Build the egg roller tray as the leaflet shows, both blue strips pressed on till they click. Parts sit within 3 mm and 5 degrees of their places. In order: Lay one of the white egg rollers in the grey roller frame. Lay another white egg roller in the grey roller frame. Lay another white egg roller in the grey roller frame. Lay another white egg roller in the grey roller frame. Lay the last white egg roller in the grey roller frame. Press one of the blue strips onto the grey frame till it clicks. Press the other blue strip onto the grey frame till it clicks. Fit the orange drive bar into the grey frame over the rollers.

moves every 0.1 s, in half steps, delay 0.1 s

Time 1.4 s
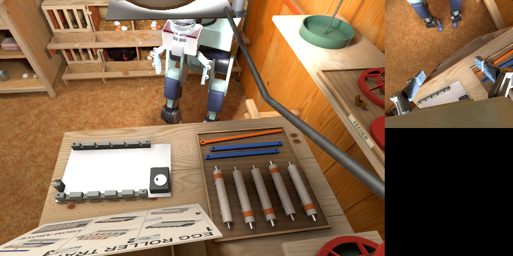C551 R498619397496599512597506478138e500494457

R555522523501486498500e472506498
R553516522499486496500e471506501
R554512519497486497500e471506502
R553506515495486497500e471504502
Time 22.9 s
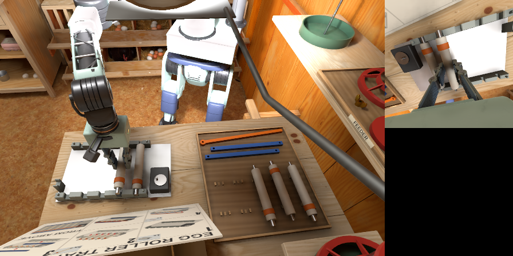C551 R453651335500600500400500494024e432578420

R500520500e499518504
R500512500
hold
hold
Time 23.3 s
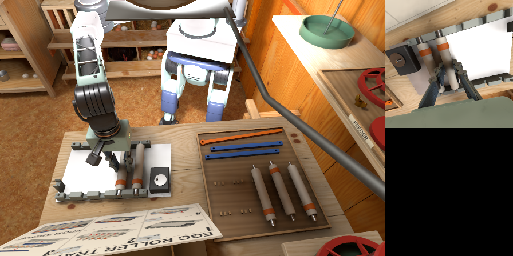C551 R453655335499600500400499494024e432581420

R500500500500498500511
hold
hold
hold
R500498500
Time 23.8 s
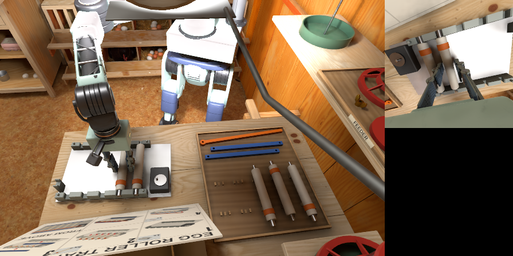C551 R453655335499600500400499493036e432581420

R500486500
R500472500
R504452501
R514440498500500500510e503472495
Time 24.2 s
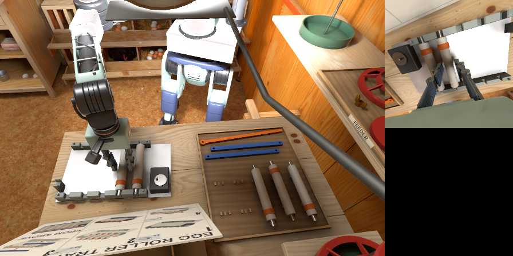C551 R453652335499600500400499493036e432579420

R540446494e509478487
R570464489e516484476
R598482485e524492463
R616494483e535494450
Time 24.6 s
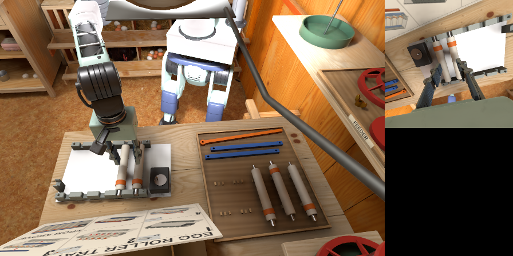C551 R461641334499600499400499493046e434574417

R624502483502498499500e541500443
R623500483e544500445
R621500484499498498500e549500443
R623502483499498498500e557502441
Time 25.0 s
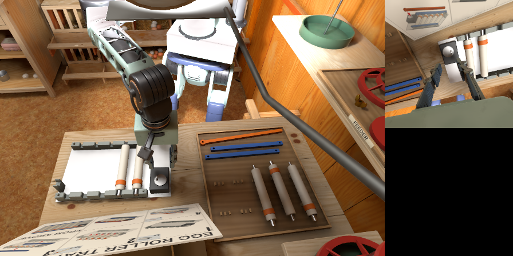C551 R487640330499600500400499492046e442573405

R624500483e563500441
R624500483499498498500e570502441
R623500483e573498446
R622500481500498500500e580500448
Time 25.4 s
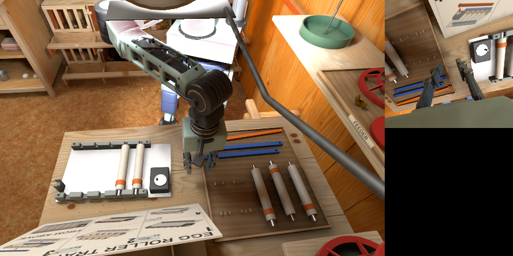C551 R514640327500600500400500491046e456573393

R624500483498498501500e587502450
R623500483498498499500e589502456
R619500485499498498500e597498460
R620500482e604498464
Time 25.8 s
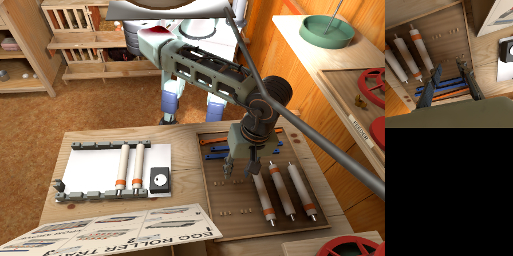C551 R541640323499600500401499490046e476573382

R612502484498498501500e599504474
R604504485498498499500e593502482
R578510489e574504488
R552512492e548510494
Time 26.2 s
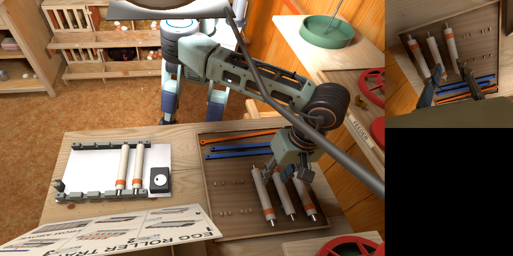C551 R566641320499600500401500488046e499573375

R526520496
R508524500
R499514498
hold
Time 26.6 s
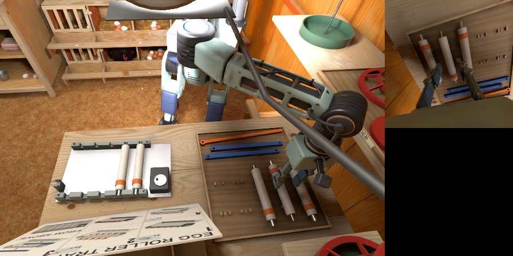C551 R574644319500600500401500488046e505575375

hold
hold
hold
R498508501500498500500
R498520501
